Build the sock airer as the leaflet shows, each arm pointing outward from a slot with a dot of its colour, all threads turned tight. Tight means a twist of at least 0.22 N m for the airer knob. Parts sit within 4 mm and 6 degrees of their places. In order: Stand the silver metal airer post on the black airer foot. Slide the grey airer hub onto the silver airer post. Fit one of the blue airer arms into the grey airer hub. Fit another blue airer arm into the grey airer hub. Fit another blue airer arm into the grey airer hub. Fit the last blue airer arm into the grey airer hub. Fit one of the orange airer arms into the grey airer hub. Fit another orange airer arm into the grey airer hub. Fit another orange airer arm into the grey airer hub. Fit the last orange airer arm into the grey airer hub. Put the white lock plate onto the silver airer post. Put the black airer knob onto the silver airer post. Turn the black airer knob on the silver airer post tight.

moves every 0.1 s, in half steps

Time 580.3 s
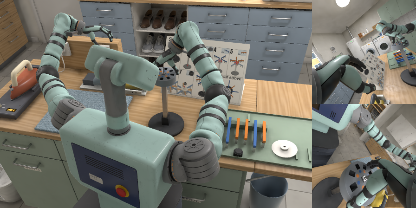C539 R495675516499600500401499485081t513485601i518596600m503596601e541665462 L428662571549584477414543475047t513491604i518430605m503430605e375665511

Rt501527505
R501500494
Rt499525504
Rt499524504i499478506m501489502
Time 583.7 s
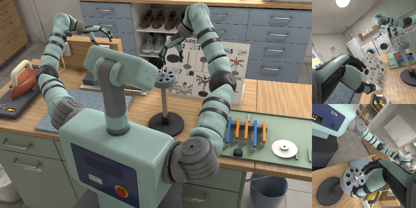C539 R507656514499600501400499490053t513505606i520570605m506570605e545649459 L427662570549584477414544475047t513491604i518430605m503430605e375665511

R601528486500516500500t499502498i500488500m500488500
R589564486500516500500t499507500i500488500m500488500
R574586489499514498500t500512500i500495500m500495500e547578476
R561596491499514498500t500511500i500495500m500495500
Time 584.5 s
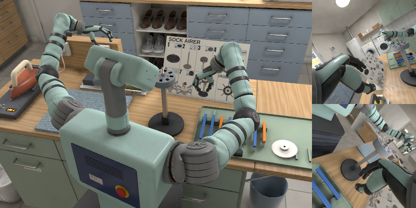C539 R537695511499600500401499513016t513524603i520552604m506553604e565680446 L428662570549584477414544475047t513491604i518430605m503430605e375665511

R545604492499514498500t500508499i500498500m500498500
R542602491500512500500t499497501i500504501m500503501
R538590492502512499500t500498501m500502501
R532574493501510497500t500497501
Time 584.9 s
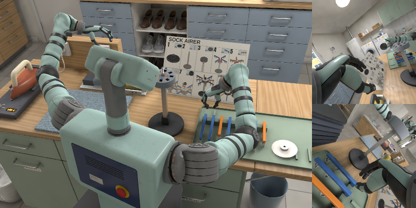C539 R546717510500600500403500522019t513524604i520555605m506555605e564695440 L428662570549584477414544475047t513491604i518430605m503430605e375665511

R524556493499506498500
R516538494500504500500
R509520496502504499500
hold
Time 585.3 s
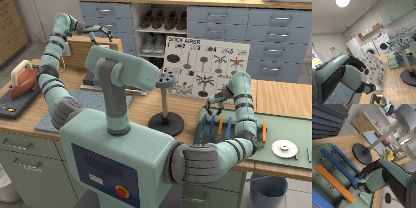C539 R549725510500600500403500526020t513523605i520556605m506555605e563700437 L428662570549584477414544475047t513491604i518430605m503430605e375665511

hold
R501496497
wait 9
R499496498
hold
hold
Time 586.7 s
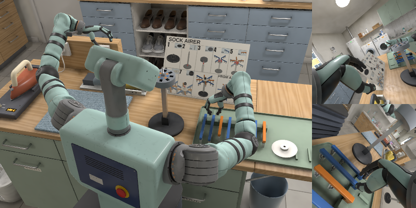C539 R548725510500600500403500526020t513523605i520556605m506555605e563700437 L428662570549584477414544475047t513491604i518430605m503430605e375665511

hold
R498506497
R495516496
R494524494498500501500e484516501
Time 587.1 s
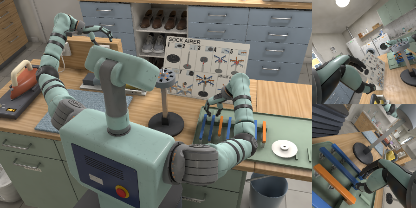C539 R548727510500600500403500525020t513523605i520556605m506555605e563701437 L428662570549584477414544475047t513491604i518430605m503430605e375665511

R497528495
R499524496
R501516497
R501508497
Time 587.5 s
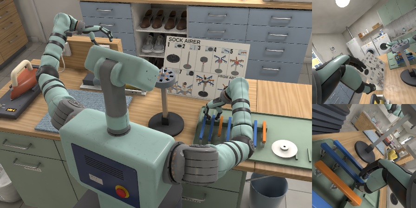C539 R547732510500600500403500526019t513523605i520556605m506555605e560704437 L428662570549584477414544475047t513491604i518430605m503430605e375665511

hold
R501504497m500501500
hold
Rt500504500i500497500m500498501
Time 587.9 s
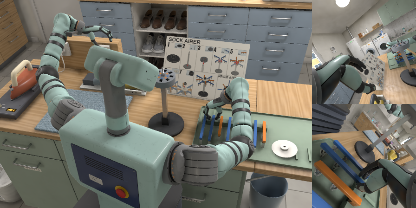C539 R547732510499600500403499526019t513523605i520556605m506554604e560704437 L428662570549584477414544475047t513491604i518430605m503430605e375665511

Rt500506500i500495500m500497501
Rm500496501
Ri500497500
Rt501509497i500496499m500497499
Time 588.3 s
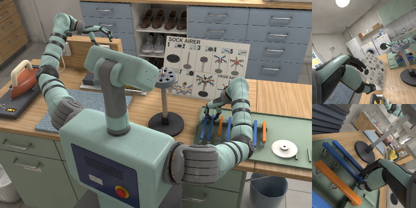C539 R547732510499600500403499526010t513528605i520551605m506550605e560704437 L428662570549584477414544475047t513491604i518430605m503430605e375665511

Rt502521491i499490496m499492496
R501500497t503528486i498487494m499488493
R501484497t503525488
R501464497t503525488i497487495m499488494
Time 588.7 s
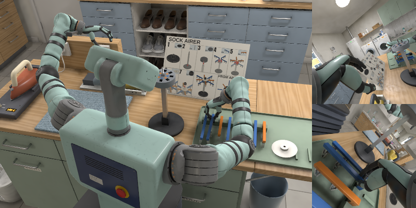C539 R547730510500600500403500526006t513531604i520550605m506549604e561703437 L428662570549584477414543475047t513491604i518430605m503430605e375665511

R501436497
R499412496t502524489i498487495
R492392491
R481378486t502522490i499487495m499489495
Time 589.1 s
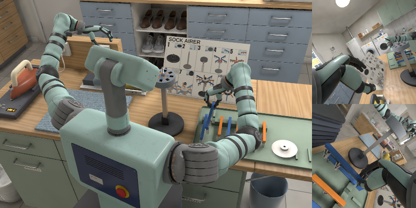C539 R546710509500600500403500526006t513531604i519550605m505549604e566694439 L428662570549584477414544475047t513491604i518430605m503430605e375665511

R462380479t502521491i499488496m499490496e519442514
R445386472497500502500t502520492e513446513
R437388470t501519492i498489496e512440514
R434388470497500502500t501518493i498490496m500491496e506436516
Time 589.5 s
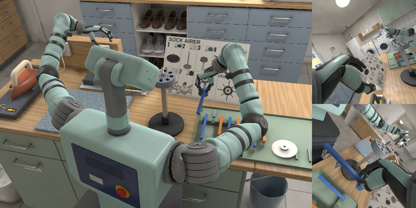C539 R534685504500600499403501526007t513530604i520550605m505549605e570682441 L428662570549584477414544475047t513491604i518430605m503430605e375665511

R430390470t501517493i498492496m500493496
R425394473498500504500t501516494i499492497m500493497
R415402480496498505500t501515494
R404414490t501518493i499491497m500492496
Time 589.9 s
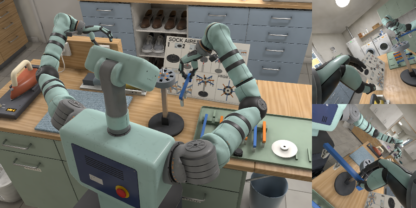C539 R516663499499600497403500525007t513530604i520550605m505549605e568666446 L428662570549584477414544475047t513491604i518430605m503430605e375665511

R392436504497500502500i499490496e441452549
R387462515m499491496e429470552
R403492517e437492542
R428514514499500503500
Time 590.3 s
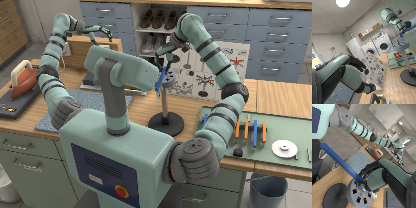C539 R494658502499600494403500525007t512530604i521549605m505549605e555658455 L427662570549584477414544475047t513491604i518430605m503430605e375665511

R461526507
R487526499
R499516496
Rt503519492i498492497
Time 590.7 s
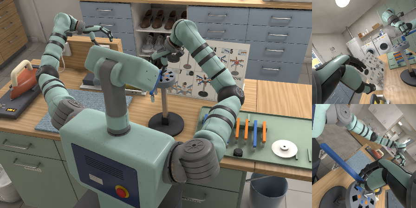C539 R491663503498600494403499525007t512530604i521549605m505549605e552662457 L428662570549584477414543475047t513491604i518430605m503430605e375665511

hold
hold
hold
hold
Rt502519492i498490496m500491495
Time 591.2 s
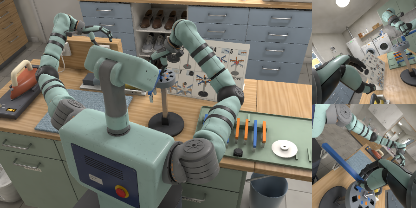C539 R490663503498600494403499525007t513530604i520549605m505549605e552662457 L427662570549584477414544475047t513491604i518430605m503430605e375665511

hold
hold
Rt503520492
Rt503521491m499490496
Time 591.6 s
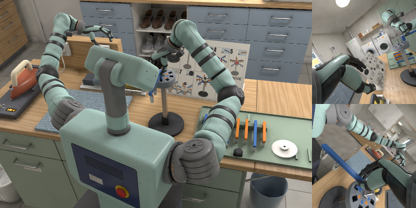C539 R490663503498600494403499525007t513530604i520549605m506549604e552662457 L428662570549584477414544475047t513491604i518430605m503430605e375665511

hold
hold
R502500496501500504500
R502506496502500506500
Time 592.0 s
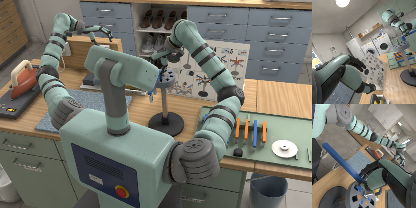C539 R490663503497600495403498525007t513530604i520549605m505549605e552663457 L428662570549584477414544475047t513491604i518430605m503430605e375665511

R502510496502500506500t502520492
R502510496
R501510497
R501510497t502519493i498491497m500491496
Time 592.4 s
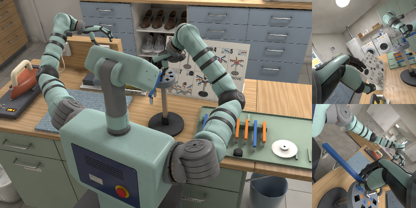C539 R490666503494600495403495525007t513530604i520549605m505549605e553667457 L428662570549584477414544475047t513491604i518430605m503430605e375665511

R499514496
R499516496t502518493m499492496
R502516496t502517493m499492496
R502516496t502516494i499492497m499493497
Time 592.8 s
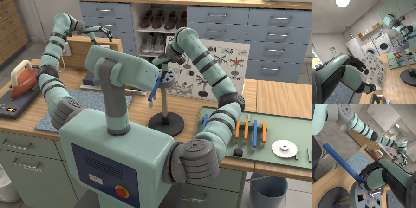C539 R490670503494600495403495525007t513530604i519550605m505549604e553670456 L428662570549584477414544475047t513491604i518430605m503430605e375665511

Rt502515494
R501500497
hold
hold
Rt501513496i499494498m500494498
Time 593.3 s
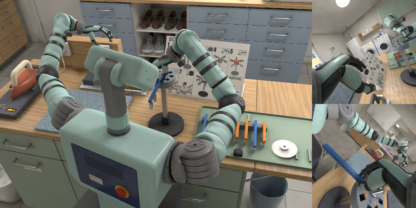C539 R490671503494600495403495525007t513530604i520549605m505549605e553671456 L428662570549584477414544475047t513491604i518430605m503430605e375665511

R502496496t500504499i500498499m500498499
Rt500499500i500501500m500501500
R501494497t500499500
Rt500499500i500502500m500502500
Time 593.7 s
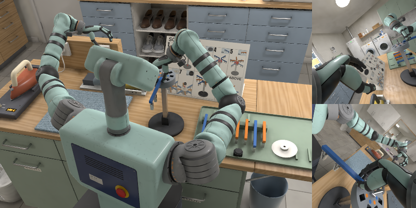C539 R491671503494600495403495525011t513528605i520551605m505550605e553670456 L428662570549584477414544475047t513491604i518430605m503430605e375665511

R501490497t500498500i500503500m500502500
R504474495t500496500i500504500m500504500
R514460493m500503500
R544454490e518474491
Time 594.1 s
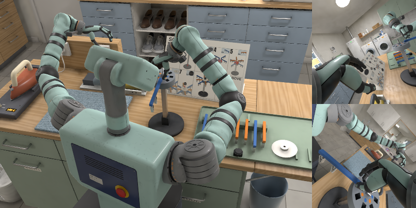C539 R492666503494600495403495525017t513524605i520554605m505554605e554667456 L428662570549584477414544475047t513491604i518430605m503430605e375665511

R577458485502500499500m500501500e534478479
R601482486
R612512488502500499500m500501500
R602552497502500496500
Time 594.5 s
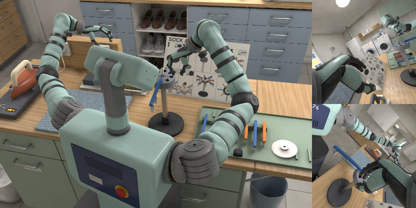C539 R512663501494600497403495525019t513524605i520555605m505555605e564665449 L428662570549584477414544475047t513491604i518430605m503430605e375665511

R582584508
R564602513502500496500e509578477
R552610516e496582483
R544616519502500496500e488578486
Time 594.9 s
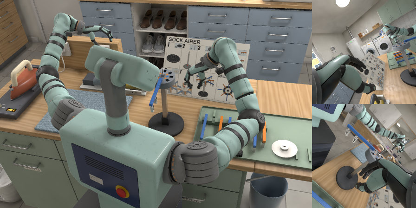C539 R527685505496600498403497525019t513524605i520555605m505556605e568681443 L428662570549584477414544475047t513491604i518430605m503430605e375665511

R539616519501500494500e481572489
R535614520502500496500
R531610518502500496500
R527596516502502496500
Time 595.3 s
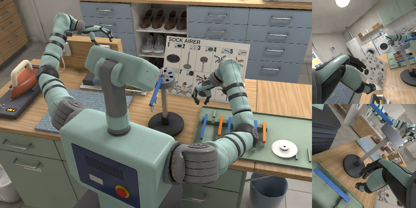C539 R535710510498600499403499525019t513524605i520555605m505556605e563695441 L428662570549584477414544475047t513491604i518430605m503430605e375665511

R521578513502502496500
R514554507
R509532503503500498500
R506514501
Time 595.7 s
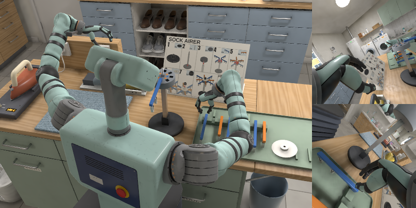C539 R539724512500600500403500526019t513524605i520555605m505556605e560701440 L428662570549584477414544475047t513491604i518430605m503430605e375665511

hold
hold
hold
hold
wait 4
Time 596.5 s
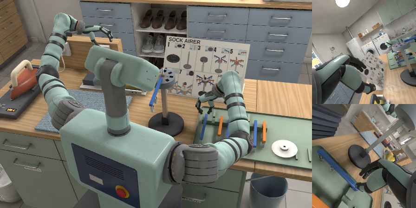C539 R539725513500600500403500526019t513524605i520555605m505556605e560701440 L428662570549584477414544475047t513491604i518430605m503430605e375666511

R502496496501500504500
R504498495502500511500
R506500494504502517500
R507504493505502518500
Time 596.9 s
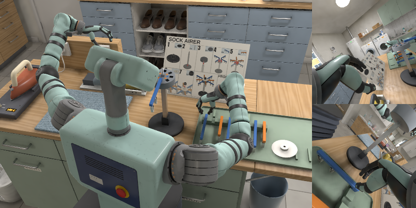C539 R539725512491600502404491526019t513524605i520555605m505556605e560702439 L428662570549584477414544475047t513491604i518430605m503430605e375666511

R507516493506500516500
R504526495502500511500
R502528496e483514499
R501524494
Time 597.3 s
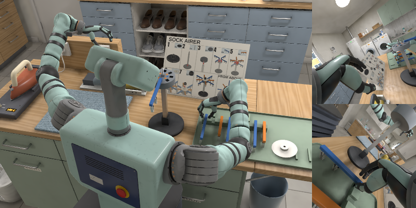C539 R540731512485599503405484526019t513524605i520555605m505556605e558706437 L428662570549584477414544475047t513491604i518430605m503430605e375665511

R499512496
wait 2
Rt500503500i500498500m500498500
Rt500505500i500496500m500496500
Rt500505500i500496500
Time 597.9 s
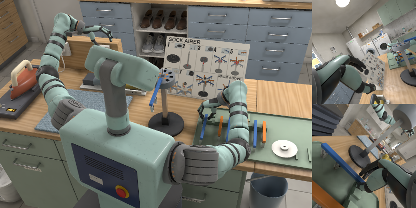C539 R540732512485599503405485526015t513526605i520553605m505554605e557707437 L428662570549584477414544475047t513491604i518430605m503430605e375665511

Rt500505500i500495500m500496500
Rt500501500i500499500m500500501
Rt501512496i499495498m500495498
Rt503524490i498490496m499490495
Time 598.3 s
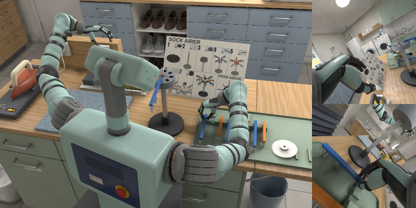C539 R540732512485599503405485526009t513529605i520551605m505551605e558707437 L428662570549584477414544475047t513491604i518430605m503430605e375665511

Rt503526487i498487495m499488494
R501494497t503524488
R501480497t503523489i498487495
R501462497
